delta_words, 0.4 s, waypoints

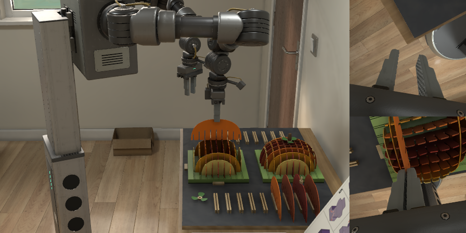R 142 689 1625, 0 100 0, -2 0 -100, 1. L 54 703 1951, 0 100 0, -69 0 -72, 26. Base. Camera 888, -1 39 92, 100 2 0

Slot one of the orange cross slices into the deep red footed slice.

R down 36 away 1 tipaway 0 close 1 L right 0 tipaway 0 B500500500
